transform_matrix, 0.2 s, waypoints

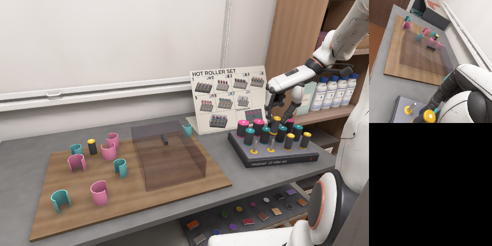R 538 -144 184, 0 2 -100, 26 96 1, 9, tips 22 45 177, 22 87 178, 9 64 89, -14 61 80, -31 59 72. Base. Camera -115 283 540, 87 -12 -47, -13 -99 2
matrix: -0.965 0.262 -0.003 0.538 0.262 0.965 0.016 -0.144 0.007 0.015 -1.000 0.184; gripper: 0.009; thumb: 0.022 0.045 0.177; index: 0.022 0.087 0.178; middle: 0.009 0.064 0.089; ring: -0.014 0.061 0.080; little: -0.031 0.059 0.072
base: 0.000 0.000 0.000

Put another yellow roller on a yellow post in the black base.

matrix: -0.965 0.261 -0.006 0.539 0.261 0.965 0.002 -0.152 0.007 0.000 -1.000 0.171; gripper: 0.000; thumb: 0.022 0.059 0.173; index: 0.024 0.073 0.174; ring: -0.015 0.062 0.079; little: -0.030 0.059 0.073
